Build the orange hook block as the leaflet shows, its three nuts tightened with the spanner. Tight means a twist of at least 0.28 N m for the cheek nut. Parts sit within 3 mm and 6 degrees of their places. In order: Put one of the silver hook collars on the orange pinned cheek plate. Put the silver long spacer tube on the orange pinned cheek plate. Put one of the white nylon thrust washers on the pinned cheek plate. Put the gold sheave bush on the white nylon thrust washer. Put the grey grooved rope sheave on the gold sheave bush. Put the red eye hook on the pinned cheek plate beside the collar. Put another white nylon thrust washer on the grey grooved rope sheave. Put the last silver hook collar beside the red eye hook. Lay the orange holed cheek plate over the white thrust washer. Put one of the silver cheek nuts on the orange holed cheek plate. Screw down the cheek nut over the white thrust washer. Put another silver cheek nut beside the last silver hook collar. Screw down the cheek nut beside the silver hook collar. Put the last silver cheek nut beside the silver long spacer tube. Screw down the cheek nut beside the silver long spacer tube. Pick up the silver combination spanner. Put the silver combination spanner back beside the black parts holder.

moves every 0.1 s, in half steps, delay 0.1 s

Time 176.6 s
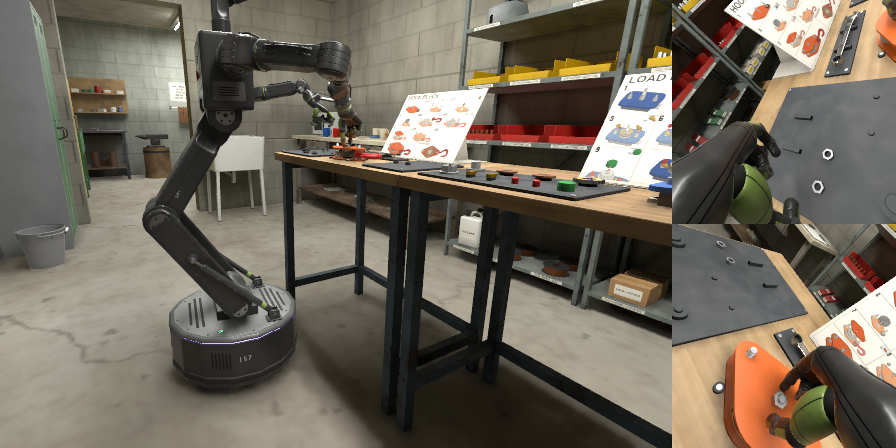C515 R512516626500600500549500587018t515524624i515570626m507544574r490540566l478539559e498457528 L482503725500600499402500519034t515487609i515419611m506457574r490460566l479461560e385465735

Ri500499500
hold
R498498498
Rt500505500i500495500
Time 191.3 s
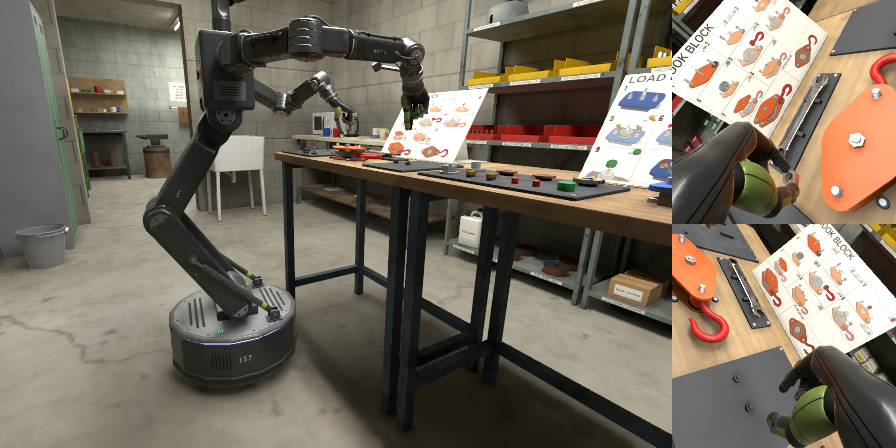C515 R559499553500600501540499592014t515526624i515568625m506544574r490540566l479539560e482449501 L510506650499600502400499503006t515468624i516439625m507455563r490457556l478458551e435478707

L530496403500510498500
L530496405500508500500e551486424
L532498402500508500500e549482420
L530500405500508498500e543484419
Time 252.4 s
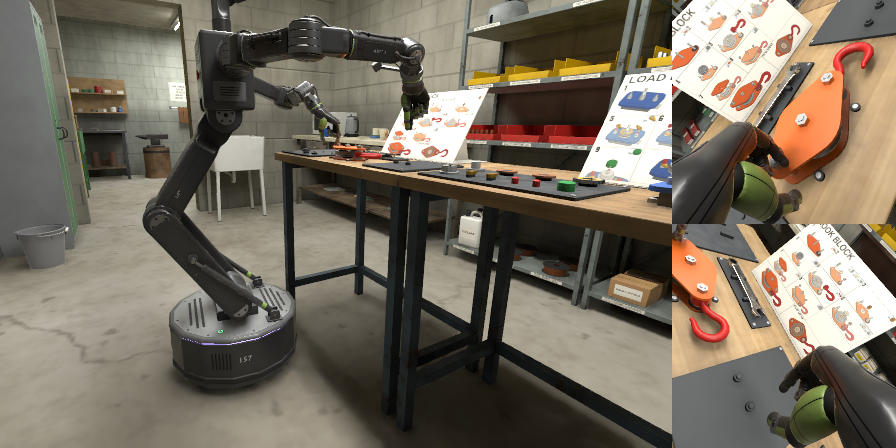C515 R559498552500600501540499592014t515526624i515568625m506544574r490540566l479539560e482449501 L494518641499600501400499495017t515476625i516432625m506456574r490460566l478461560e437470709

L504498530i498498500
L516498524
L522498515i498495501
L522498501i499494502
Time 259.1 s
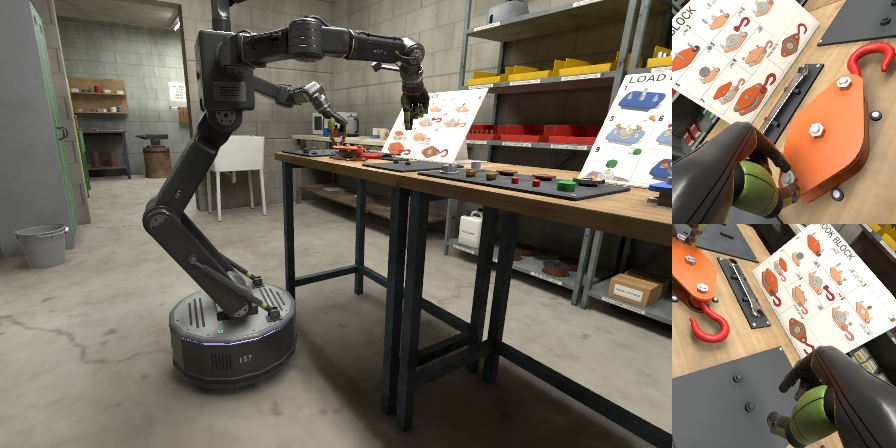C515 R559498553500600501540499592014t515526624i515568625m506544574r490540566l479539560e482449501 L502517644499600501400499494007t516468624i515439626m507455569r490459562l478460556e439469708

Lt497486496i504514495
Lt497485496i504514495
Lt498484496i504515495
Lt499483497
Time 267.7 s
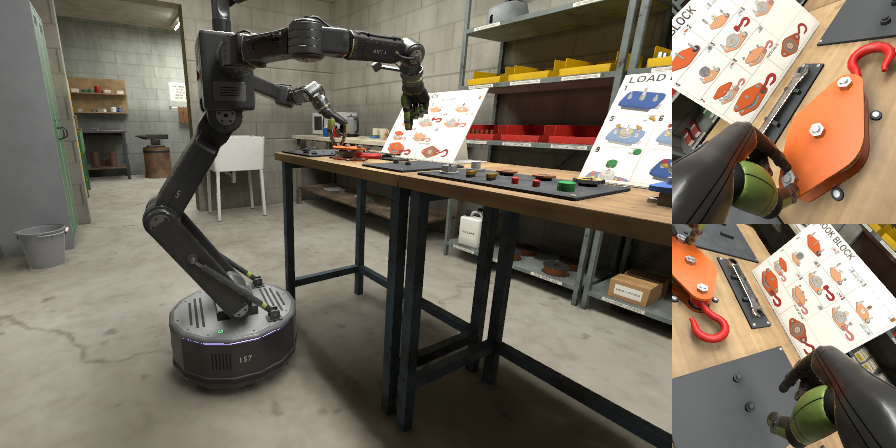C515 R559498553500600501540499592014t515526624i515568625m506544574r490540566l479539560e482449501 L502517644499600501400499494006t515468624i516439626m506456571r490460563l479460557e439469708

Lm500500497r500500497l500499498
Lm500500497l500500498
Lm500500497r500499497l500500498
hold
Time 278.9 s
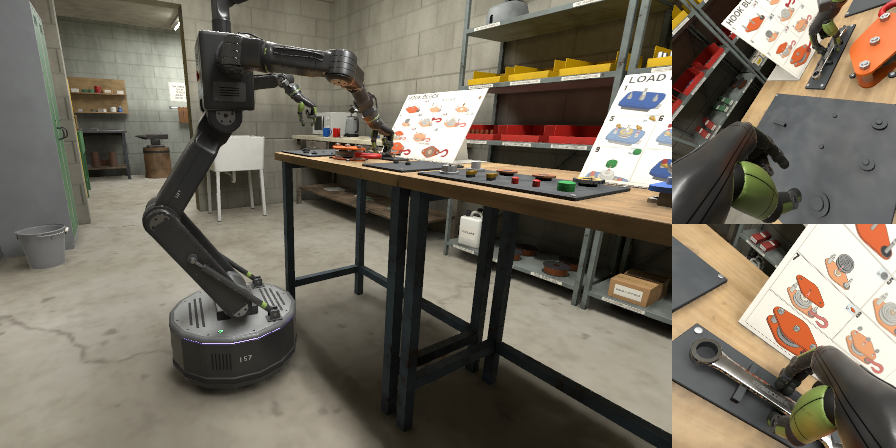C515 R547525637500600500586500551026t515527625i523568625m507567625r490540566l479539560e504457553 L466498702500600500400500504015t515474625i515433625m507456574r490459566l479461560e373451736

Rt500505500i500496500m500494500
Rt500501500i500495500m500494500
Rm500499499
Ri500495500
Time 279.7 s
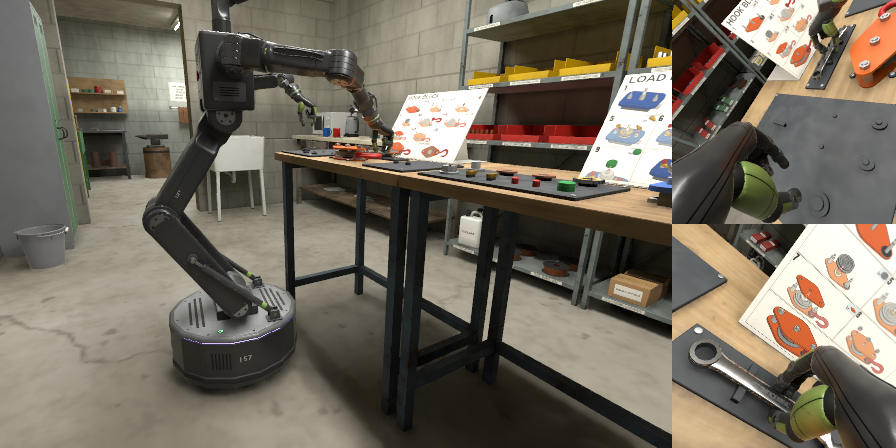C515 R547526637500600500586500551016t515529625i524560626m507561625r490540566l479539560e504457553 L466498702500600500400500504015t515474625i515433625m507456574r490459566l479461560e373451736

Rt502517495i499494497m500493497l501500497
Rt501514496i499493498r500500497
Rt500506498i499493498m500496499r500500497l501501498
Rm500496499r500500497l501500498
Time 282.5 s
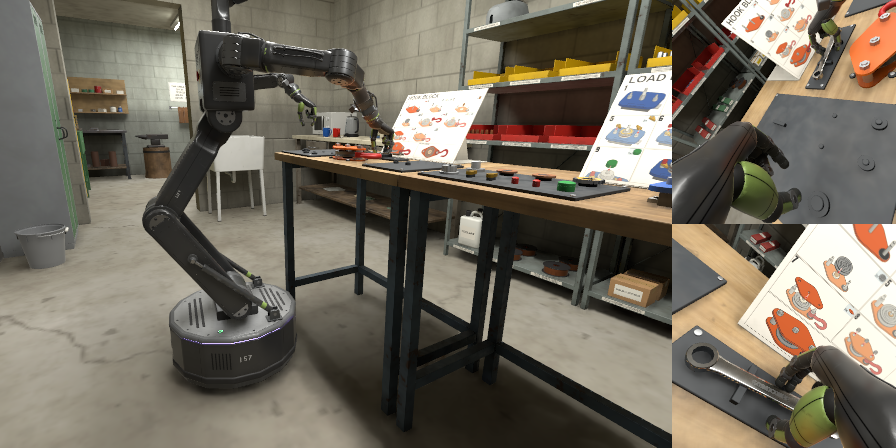C515 R547524637500600500586500551035t515522624i524571626m507572625r490540565l478539557e504457553 L466498702500600500400500504015t515474625i515433625m507456574r490459566l479461560e373451736

hold
Rl500500501
hold
R500500500500496500500
R501500504500490500500
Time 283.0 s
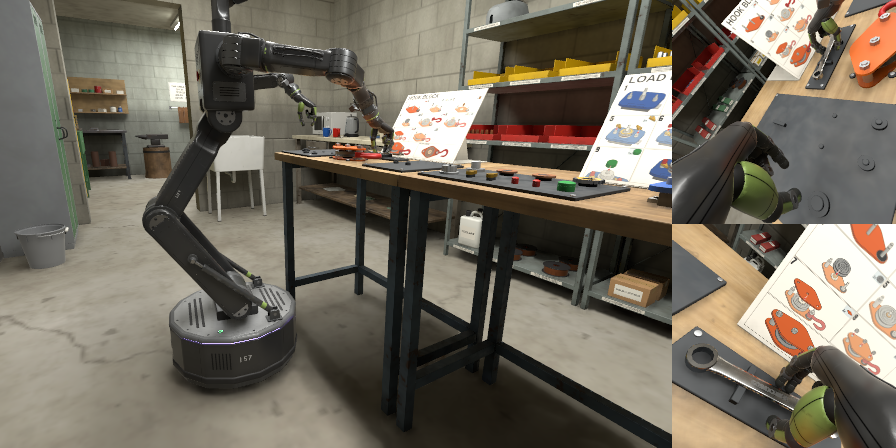C515 R547524637500600500586500551034t515522624i524571626m507572625r490540566l479539559e504457552 L466498702500600500400500504015t515474625i515433625m507456574r490459566l479461560e373451736

R501500508500486500500
R503498508500486500500
R503498506
R500498502500496500500
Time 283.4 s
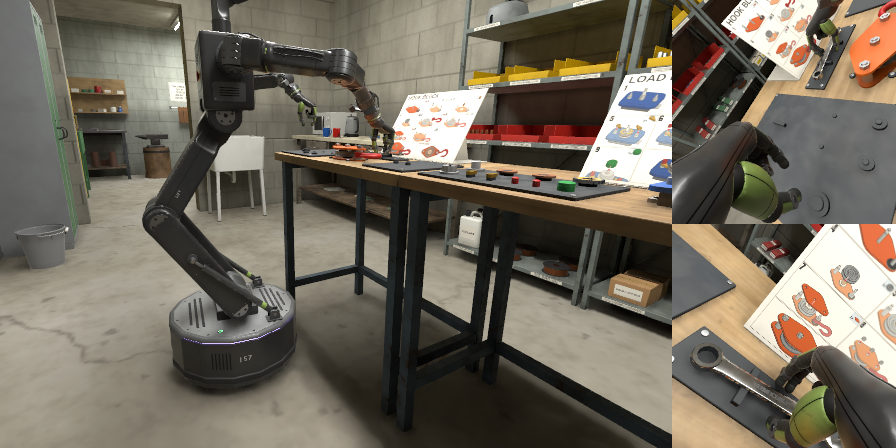C515 R548524639500600500581500559034t515522624i524571626m507572625r490540566l479539559e504457553 L466498702500600500400500504015t515474625i515433625m507456574r490459566l479461560e373451736

hold
hold
Rt500504500i500494499m500496500
R499498496
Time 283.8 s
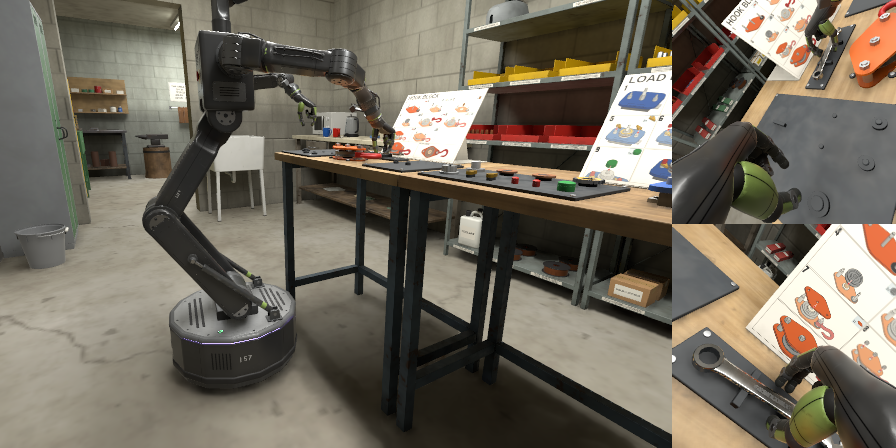C515 R548524639500600500580500560034t515522624i524571626m507572625r490540566l479539559e504457554 L466498702500600500400500504015t515474625i515433625m507456574r490459566l479461560e373451736

Rt500504500i500494500m500496500
Rt500503500i500496500m500496500
Rt500503500i500496500m500496500
Rt500503500i500495500m500496500
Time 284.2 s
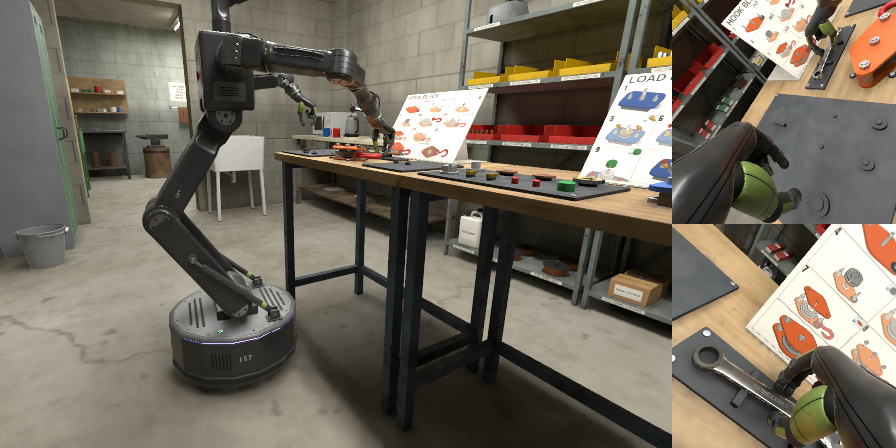C515 R548524639500600500580500560023t515527624i524564625m507566625r490540566l479539559e504457554 L466498702500600500400500504015t515474625i515433625m507456574r490459566l479461560e373451736

Rt500504500i500496500m500496500
Rt500504500i500496500m500496500
Rt500499500i500501500m500496500
Rm500498500
Rt501506499i499496499m500498499
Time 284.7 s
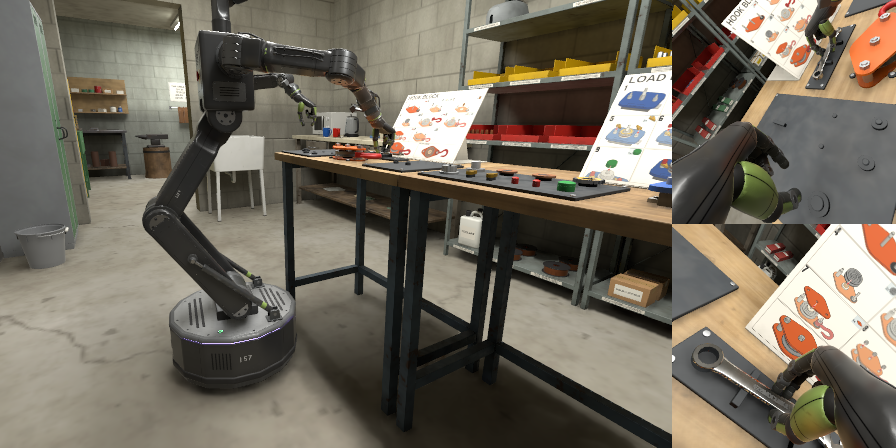C515 R548524639500600500580500560018t515528625i524562626m507561625r490540566l479539559e504457554 L466498702500600500400500504015t515474625i515433625m507456574r490459566l479461560e373451736

Rt501513497i499493498m499497498r500500497l500500498
Rt501516496i499491498m499494497l501500497
Rr500500497
Rm500493498r500500497l501501497
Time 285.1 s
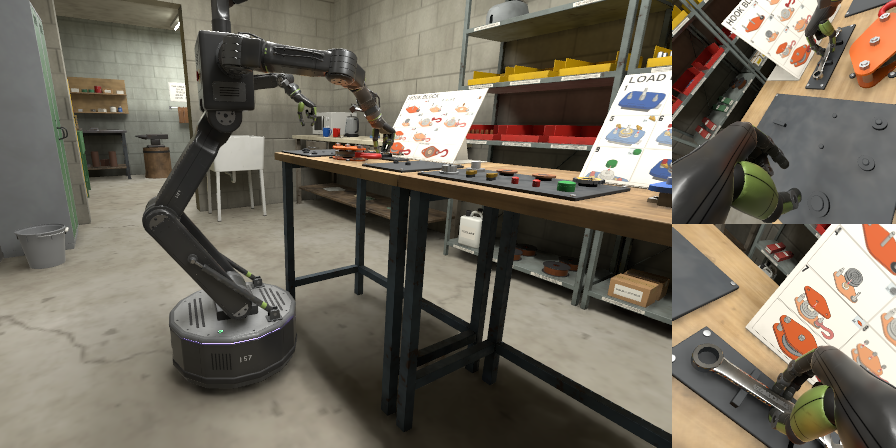C515 R548524639500600500580500560015t515530624i524560626m506561625r490540563l479539557e504457554 L466498702500600500400500504015t515474625i515433625m507456574r490459566l479461560e373451736

Rr500500497
Rm500494498l500500498
Rr500500497l500500498
hold
Rr500501497l500501498
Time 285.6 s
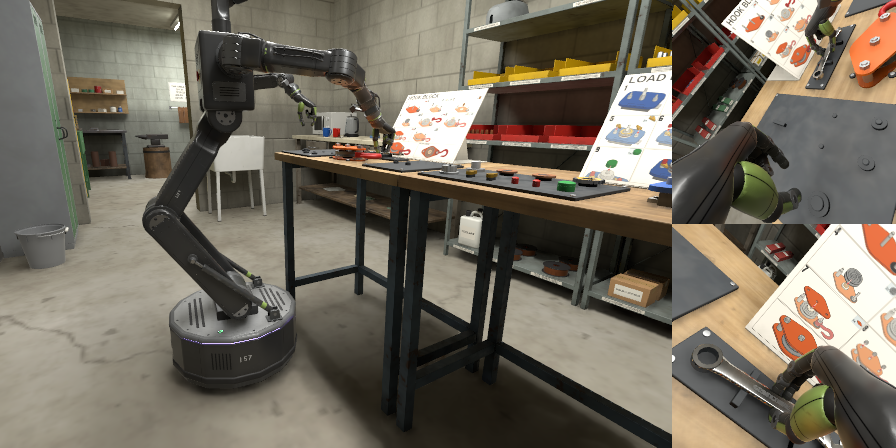C515 R548524639500600500580500560015t515530624i524560626m506560625r490540560l479540554e504457554 L466498702500600500400500504015t515474625i515433625m507456574r490459566l479461560e373451736

hold
R498500498
Rr500501499l500501499
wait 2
R498488498r499501499
R497470496500498500500
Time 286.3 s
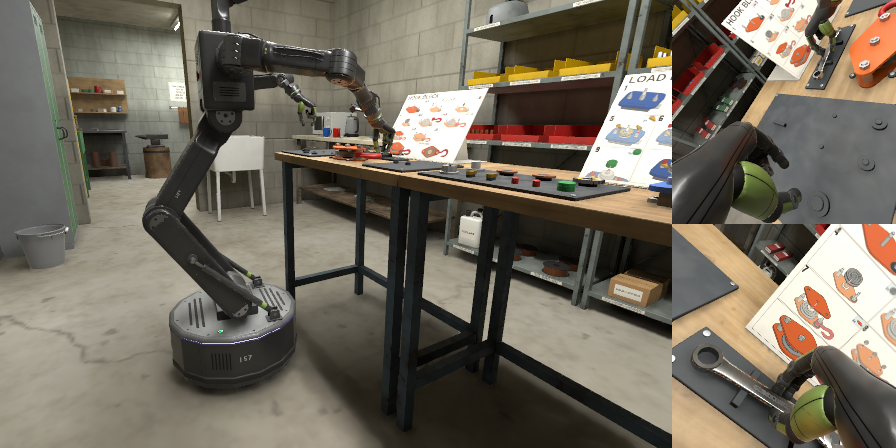C515 R548524639500600500580500560015t515530624i524560626m506560625r490542557l478542551e504457554 L466498702500600500400500504015t515474625i515433625m507456574r490459566l479461560e373451736

R493438493500492500500
R482416488502482500500e502456473
R467426481502472500500
R455452472500466500500
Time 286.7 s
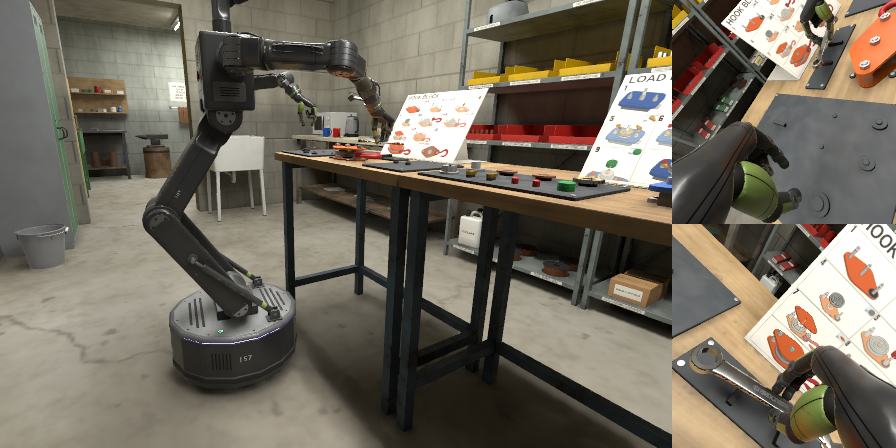C515 R545512638500600500574500567015t515530624i524560626m506561625r490542556l478542551e504451550 L466499702500600500400500504015t515474625i515433625m507456574r490459566l479461560e373451736

R451474471500464500500
R451486471500464500500
R452496473500464502500
R454498474500462502500
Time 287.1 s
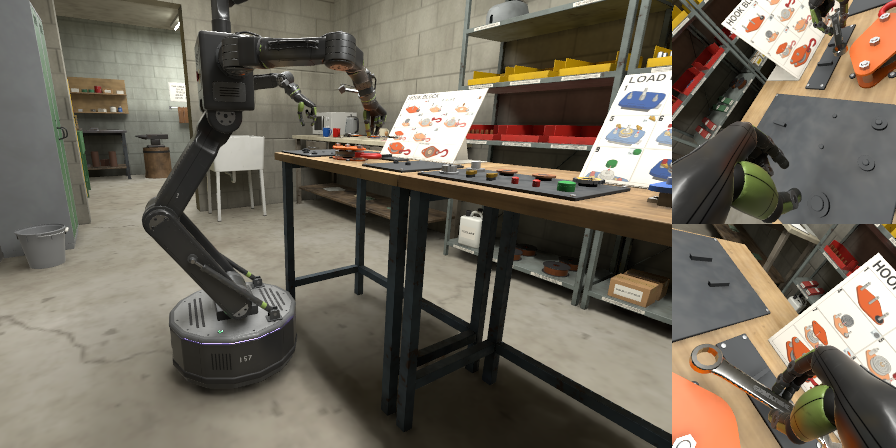C515 R535507632500600500554500584015t515530624i524560626m506561625r490542556l478542551e502448539 L466498702500600500400500504015t515474625i515433625m507456574r490459566l479461560e373452736

R456496476500462500500
R458496474502464500500
R458496476502464500500e492500475
R458498476500462500500
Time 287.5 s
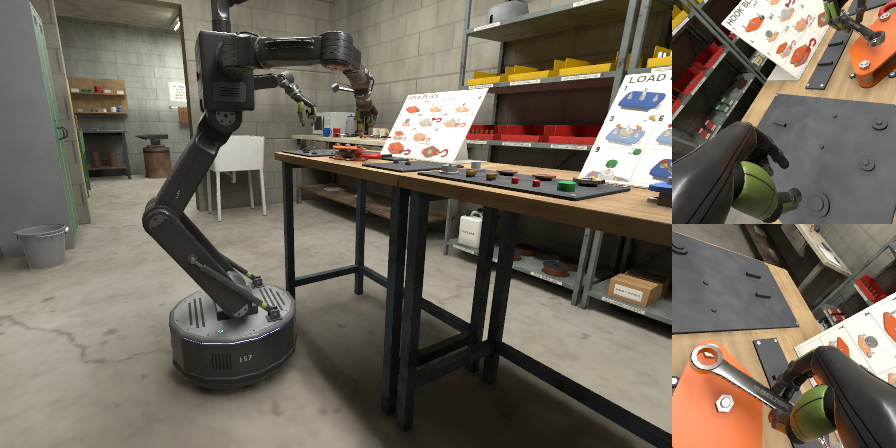C515 R526507627500600500529500596015t515530624i524560626m506561625r490542556l478542551e500449531 L466498702500600500400500504015t515474625i515433625m507456574r490459566l479461560e373452736

R460496478500462500500
R460496478500464502500
R460498478500464502500
R460498476500462500500
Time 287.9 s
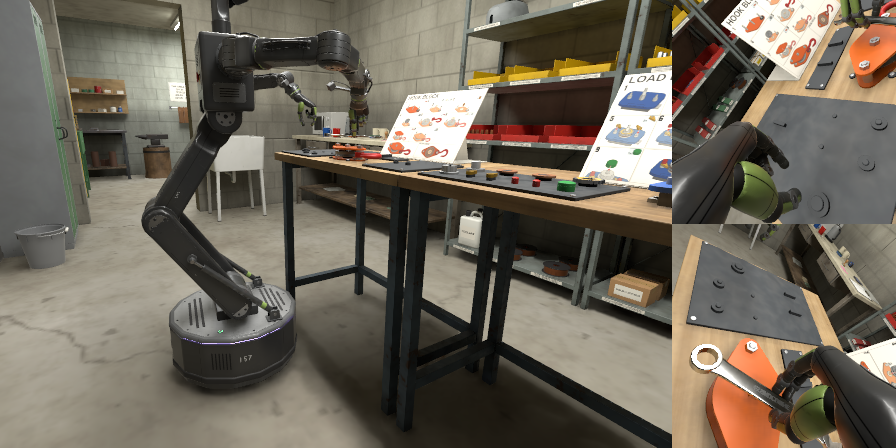C515 R517507622500600501501499600015t515530624i524560626m506561625r490542556l478542551e498450527 L466498702500600500400500504015t515474625i515433625m507456574r490459566l479461560e373452736

R458498476500462500500
R458496476500464500500
R458498476498464500500
R456496476500462500500e497498494
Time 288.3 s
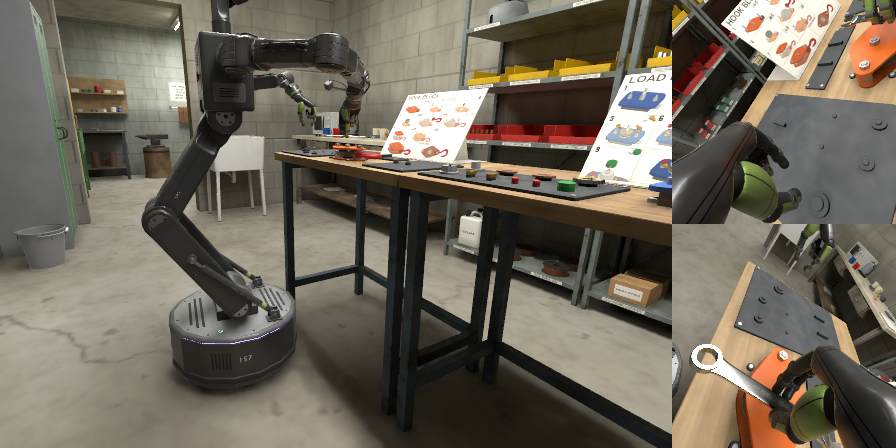C515 R509507617500600500474500597015t515530624i524560626m506561625r490542556l478542551e497452523 L466498702500600500400500504015t515474625i515433625m507456574r490459566l479461560e373452736

R456498474500462500500
R453498472500464500500
R449498471500464500500t502515496i498492497r500501499
R445498470500464500500
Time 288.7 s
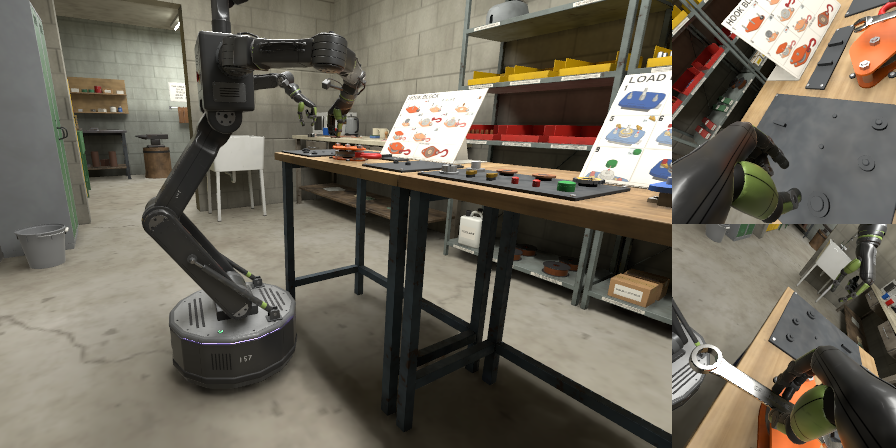C515 R499507612500600501448500586015t515530624i524560626m506561625r490542556l478542551e496453521 L466498702500600500400500504015t515474625i515433625m507456574r490459566l479461560e373452736

R445502470500466502500
R450508473500472500500
R463520479498482500500
R478526487498490500500
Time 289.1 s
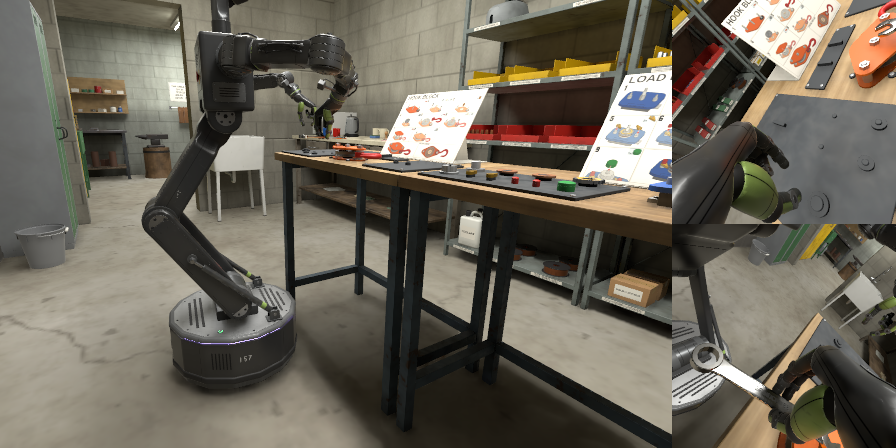C515 R488509606500600501430500572015t515530624i523560625m506561625r490543556l478542551e494454518 L466498702500600500400500504015t515474625i515433625m507456574r490459566l479461560e373452736

R491518493
R496504499
hold
hold
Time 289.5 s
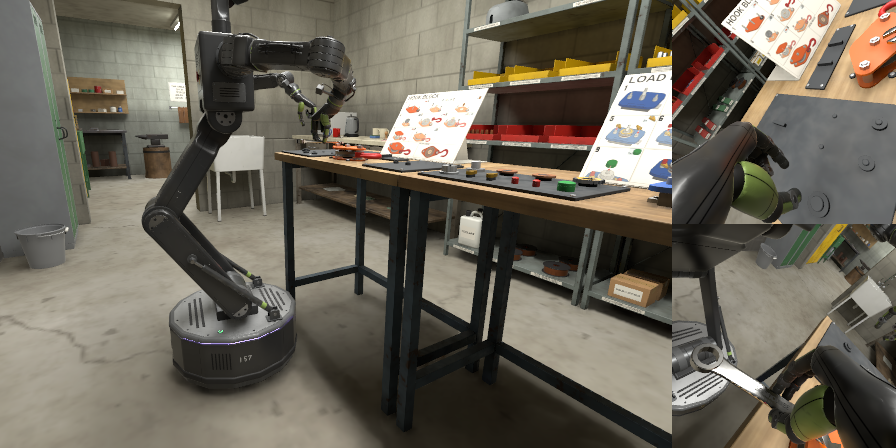C515 R487513605500600500428500570015t515530624i523560625m506561625r490543556l478542551e494456518 L466498702500600500400500504015t515474625i515433625m507456574r490459566l479461560e373452736

hold
hold
hold
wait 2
R505498491502498500500
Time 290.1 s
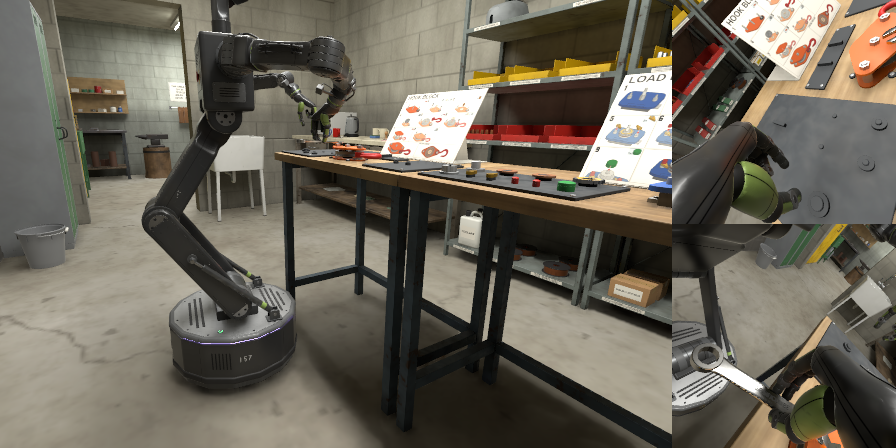C515 R487512605500600500428500570015t515530624i523560625m506561625r490543556l478542551e494456518 L466498702500600500400500504015t515474625i515433625m507456574r490459566l479461560e373452736

R512498484502496500500e495494491
R517500477500496500500e495494491
R517500477500496500500e495498491
R517504479e495502491
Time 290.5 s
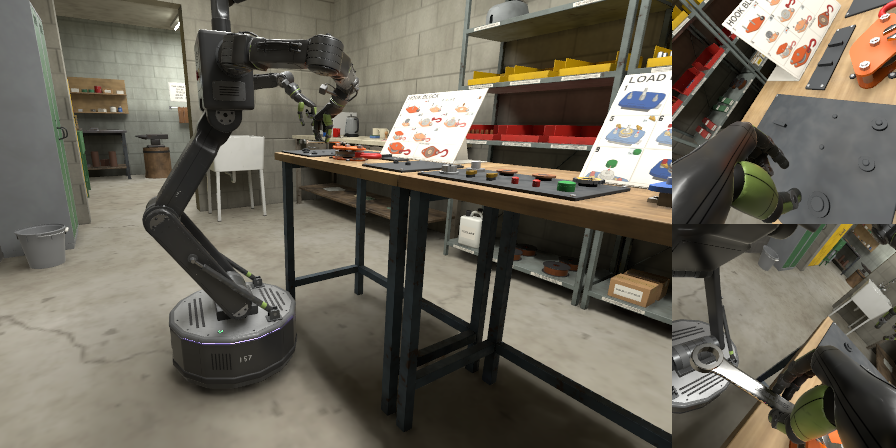C515 R490513602500600500427500568015t515530624i523560625m506561625r490543556l478542551e493455516 L466498702500600500400500504015t515474625i515433625m507456574r490459566l479461560e373451736

R516504484500498500500
R514508496
R512512510
R511508519
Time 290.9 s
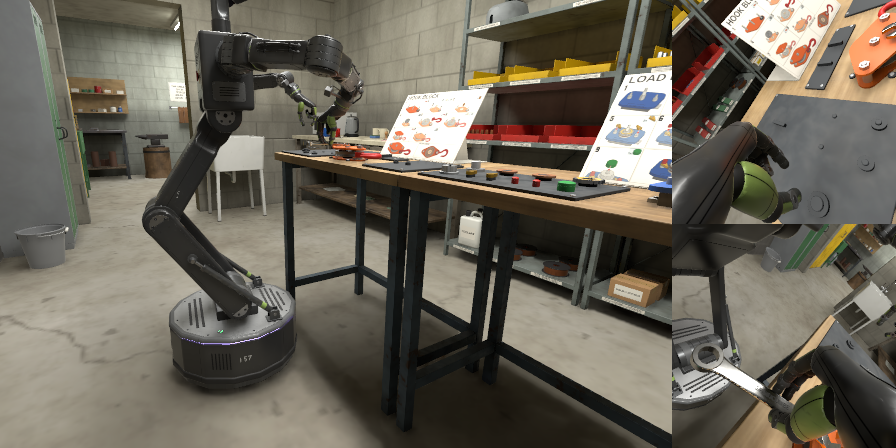C515 R493515600499600500426499567015t515530624i523560625m506561625r490543556l478542551e492456516 L466498701500600500400500504015t515474625i515433625m507456574r490459566l479461560e373451736

R507500519
R506496515
R503496510
R501498504
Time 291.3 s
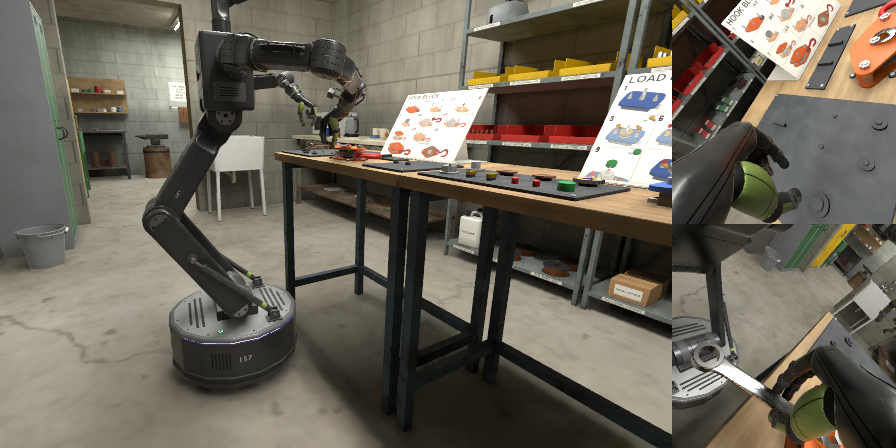C515 R495516604499600500426499567015t515530624i523560625m506561625r490543556l478542551e494457520 L466498702500600500400500504015t515474625i515433625m507456574r490459566l479461560e373451736

hold
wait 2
R503496506
R504496514500502500500
R496496517500510500500
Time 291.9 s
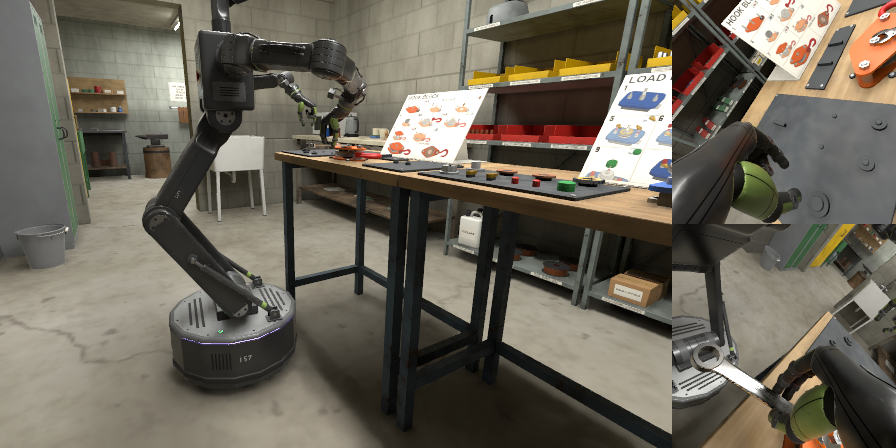C515 R495516605500600500426499567015t515530624i523560625m506561625r490543556l478542551e495457521 L466498702500600500400500504015t515474625i515433625m507456574r490459566l479461560e373451736

R488496516500520500500
R484496516502526498500
R483496519502528500500
R483496521502528500500e500490498
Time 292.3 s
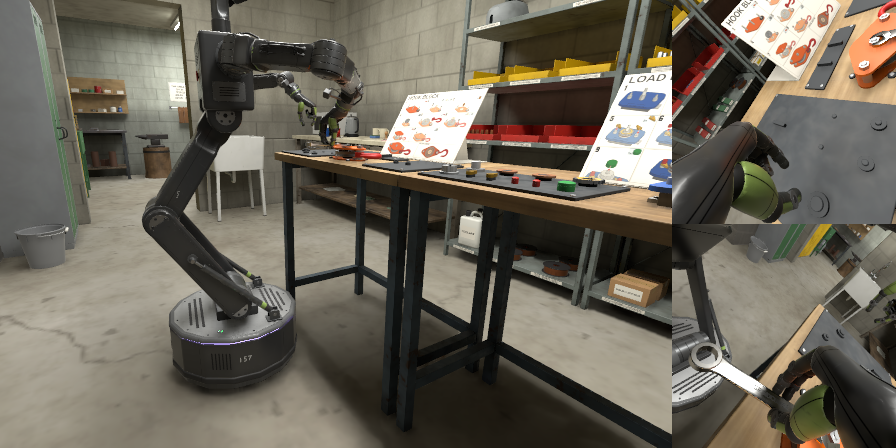C515 R494516608500600500434500575015t516530625i523559625m506560625r490543556l478542551e495457520 L466498701500600500400500504015t515474625i515433625m507456574r490459566l479461560e373451736

R485496522500526500500
R487496522500526500500t500516495i499493498m500496498
R487494522502526500500
R492494515
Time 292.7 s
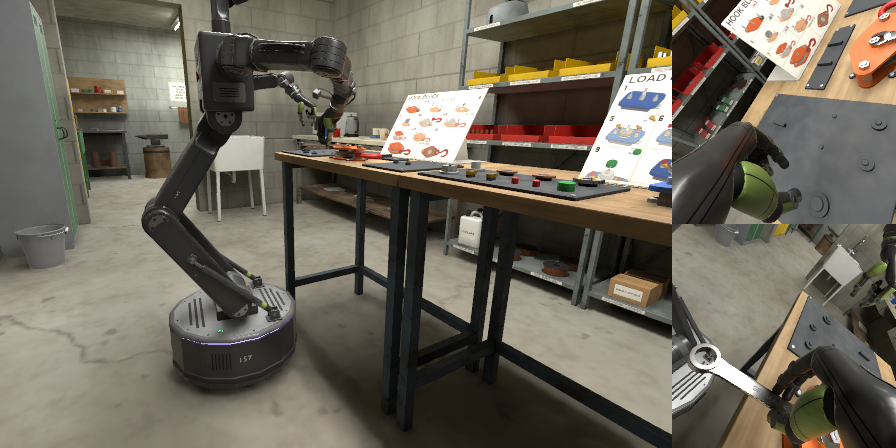C515 R491516612499600500450500587015t516529625i523559625m506560625r490543556l478542551e495456520 L466498701500600500400500504015t515474625i515433625m507456574r490459566l479461560e373452736

R495496509502506500500
R499496504
hold
hold
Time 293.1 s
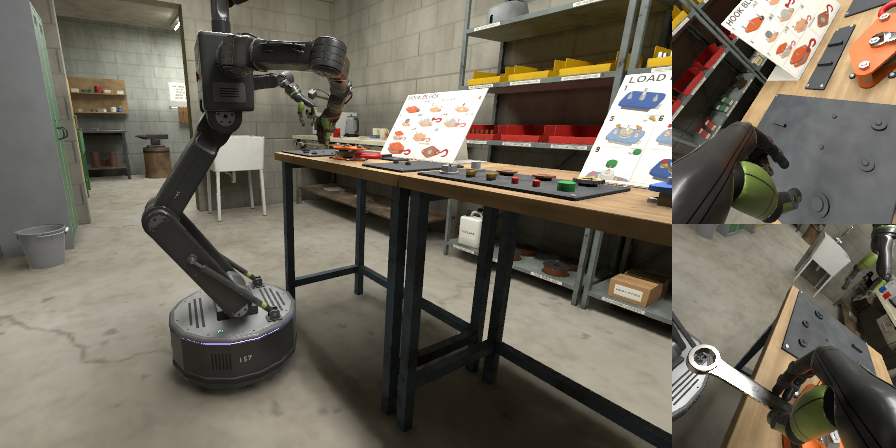C515 R490516614499600500457499590015t516529625i523558625m507560625r490543556l478542551e495455520 L466498701500600500400500504015t515474625i515433625m507456574r490459566l479461560e373452736

R502496498500494498500
R505496493500488498500
Rt499516495
R502498498502496500500
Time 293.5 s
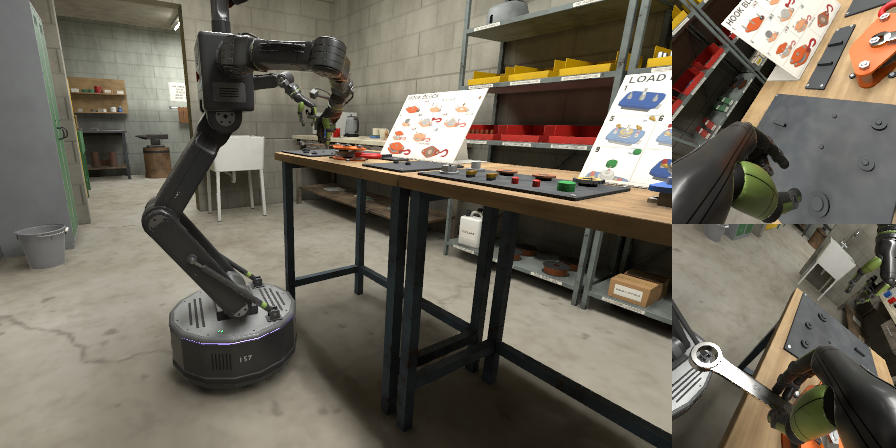C515 R491515613500600500452500588015t516530624i523559626m507560625r490543556l478542551e495456520 L466498702500600500400500504015t515474625i515433625m507456574r490459566l479461560e373452736

hold
hold
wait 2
R497498496
R493498493
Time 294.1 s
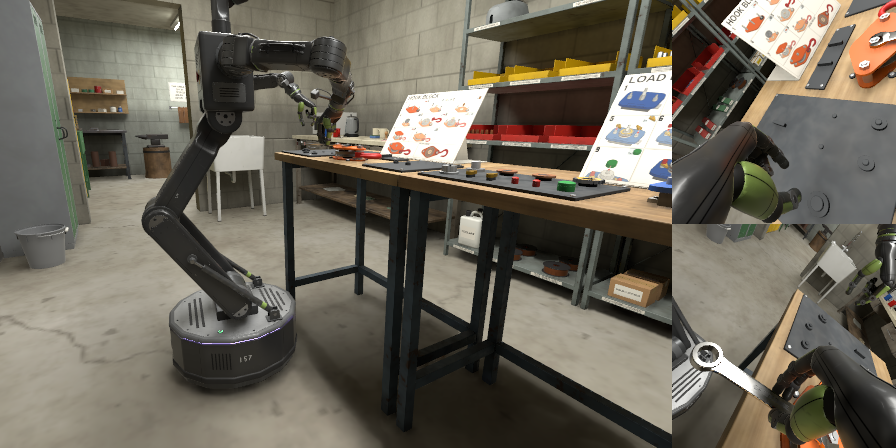C515 R491516613500600501451499587015t515530624i523560626m507560625r490543556l478542551e495456520 L466498702500600500400500504015t515474625i515433625m507456574r490459566l479461560e373452736

R491496491
R489496492
R488496490
R488498490
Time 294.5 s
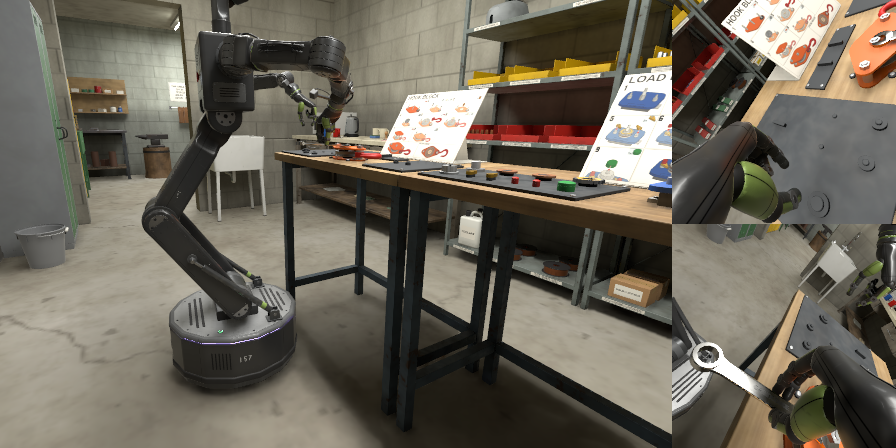C515 R490515612500600501452499587015t515530624i523560626m507561625r490543556l478542551e494456518 L466498702500600500400500504015t515474625i515433625m507456574r490459566l479461560e373452736

R490498489
R491498491
R491498491
R491498491
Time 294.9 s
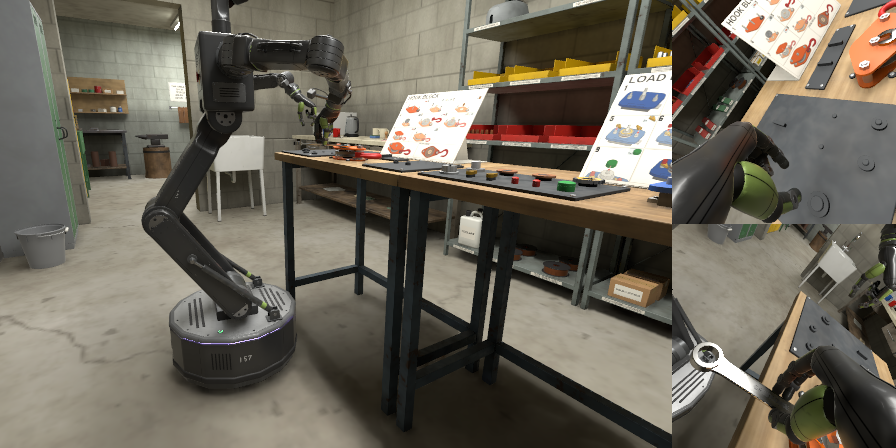C515 R488516610500600501452499587015t515530624i523560626m507561625r490543556l478542551e493456516 L466498702500600500400500504015t515474625i515433625m507456574r490459566l479461560e373452736

hold
hold
hold
R495494495
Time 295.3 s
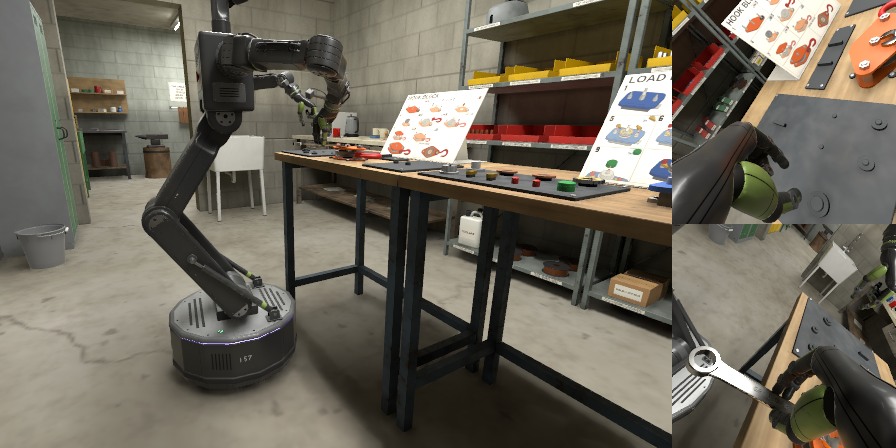C515 R487516609500600501451499587015t514530624i523560626m507561625r490543556l478542551e492456515 L466498702500600500400500504015t515474625i515433625m507456574r490459566l479461560e373452736

R490492489
R488484486
R486478486
R488472488
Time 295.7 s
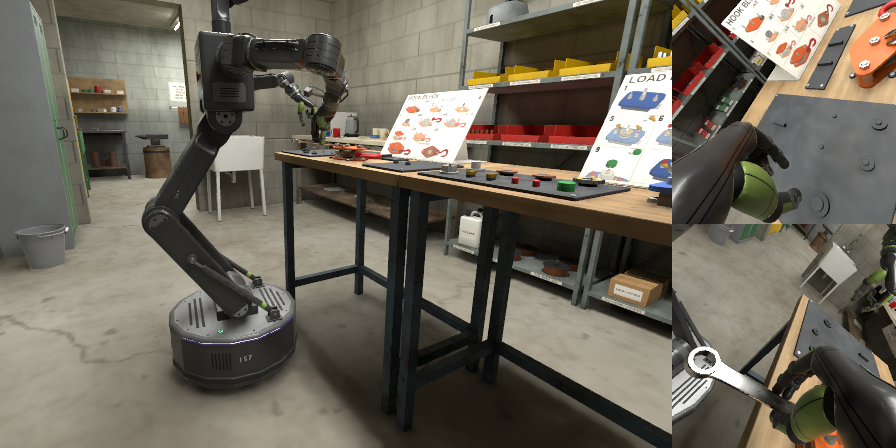C515 R485514607500600501451499587015t513531624i523560626m507562625r490543556l478542551e491455513 L466498702500600500400500504015t515474625i515433625m507456574r490459566l479461560e373452736

R491470493500498500500
R491478509500492500500t503514496i499492497
R487490524498486500500i500497499m499496499
R485496537500478500500e529498548
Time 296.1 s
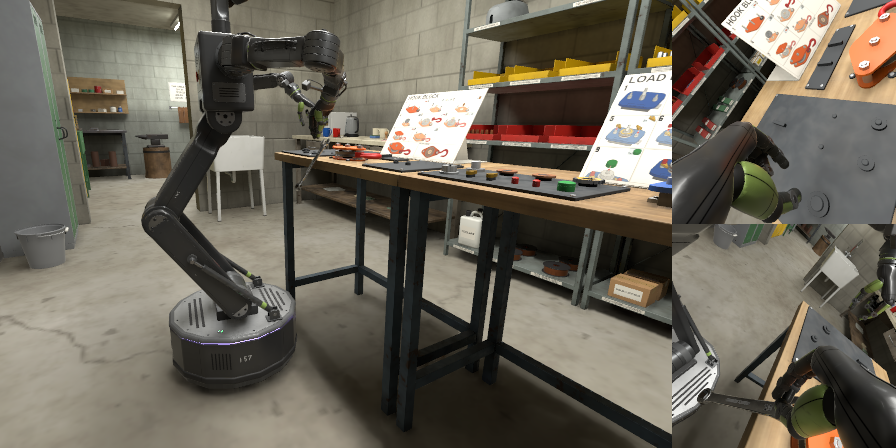C515 R483509607499600501448499585000t515543620i522553623m506556623r490543556l478542551e491453513 L466498701500600500400500504015t515474625i515433625m507456574r490459566l479461560e373452736

R489498536500480500500t501502500
R493498519500490500500t500490504i501504502m501503502r500499502l501499501
Rt500493503i501503501m501503502r500497510l501497508
Rt500493503i501503501
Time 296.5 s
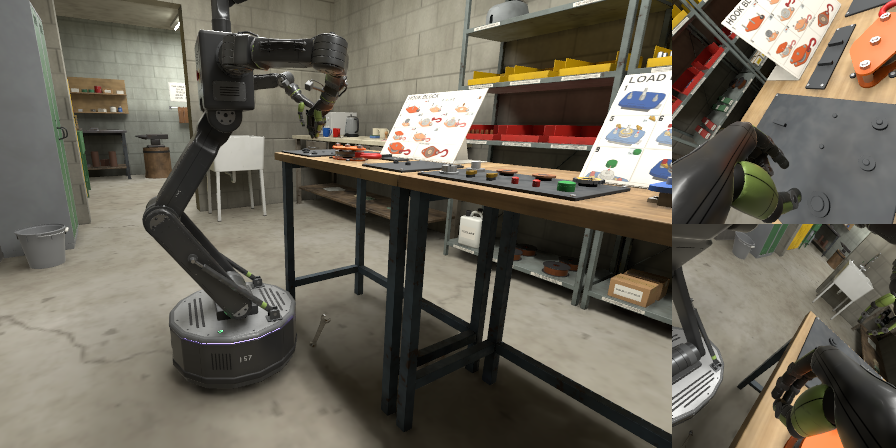C515 R481509613499600500439500579001t515540623i523555625m506556624r490542557l478541552e496453521 L466499702500600499400500504015t515474625i515433625m507456574r490459566l479461560e373451736

Rt500501500i500499500m500500501r500499507l500499506
Rt500500501i500501501
Rt500504500i500499500m500499500
Rt500500501i500501500
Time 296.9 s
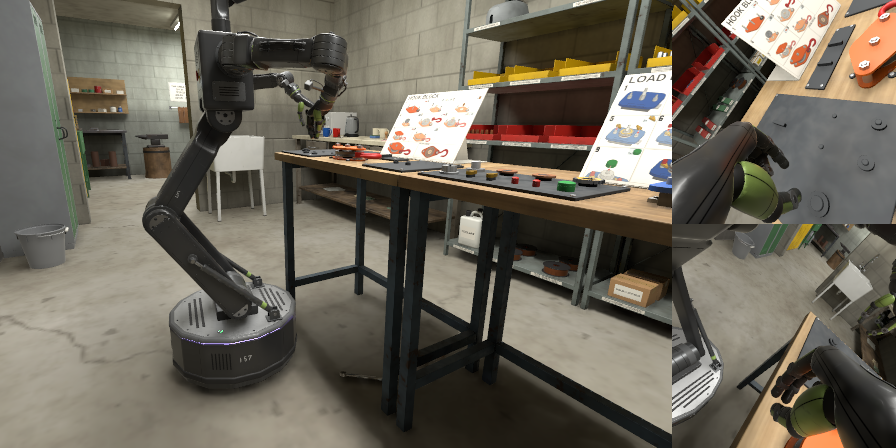C515 R481509613500600500439499579005t515537624i524556625m506557625r490540565l478539559e495453521 L466498702500600500400500504015t515474625i515433625m507456574r490459566l479461560e373451736

hold
Rt500499500
hold
B499499503
B497496509
